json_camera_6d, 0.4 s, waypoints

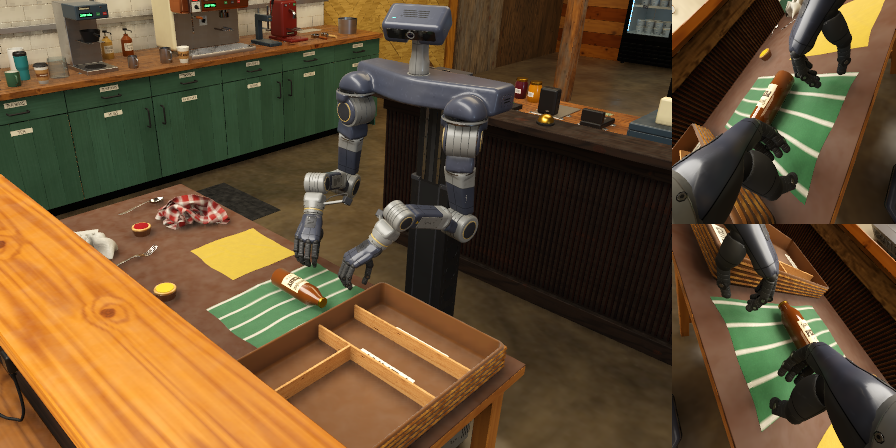R -67 109 1865, -1 90 44, -19 43 -88, 33, tips 15 22 125, 21 70 126, 4 70 126, -12 71 121, -27 73 109. L 59 165 1750, 0 90 44, 99 -7 15, 31, tips 15 -24 124, 21 -70 126, 4 -70 125, -12 -70 122, -28 -73 109. Base. Camera 964, 0 -90 -44
{"right": {"position": [-0.067, 0.109, 1.865], "rotation": [0.982, 0.089, -0.165, -0.187, 0.428, -0.884], "gripper": 0.033, "thumb": [0.015, 0.022, 0.125], "index": [0.021, 0.070, 0.126], "middle": [0.004, 0.070, 0.126], "ring": [-0.012, 0.071, 0.121], "little": [-0.027, 0.073, 0.109]}, "left": {"position": [0.059, 0.165, 1.750], "rotation": [-0.165, -0.435, 0.885, 0.986, -0.074, 0.147], "gripper": 0.031, "thumb": [0.015, -0.024, 0.124], "index": [0.021, -0.070, 0.126], "middle": [0.004, -0.070, 0.125], "ring": [-0.012, -0.070, 0.122], "little": [-0.028, -0.073, 0.109]}, "base": [0.000, 0.000, 0.000]}

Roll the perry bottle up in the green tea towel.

{"right": {"position": [-0.066, 0.125, 1.875], "rotation": [0.982, 0.088, -0.167, -0.189, 0.428, -0.884], "gripper": 0.031, "thumb": [0.015, 0.024, 0.125], "index": [0.021, 0.070, 0.125], "middle": [0.004, 0.069, 0.125], "ring": [-0.012, 0.071, 0.121], "little": [-0.027, 0.073, 0.109]}, "left": {"position": [0.059, 0.184, 1.759], "rotation": [-0.167, -0.435, 0.885, 0.986, -0.072, 0.150], "gripper": 0.031, "thumb": [0.015, -0.024, 0.124], "index": [0.021, -0.071, 0.125], "middle": [0.004, -0.070, 0.125], "ring": [-0.012, -0.070, 0.122], "little": [-0.027, -0.073, 0.109]}, "base": [0.000, 0.000, 0.000]}
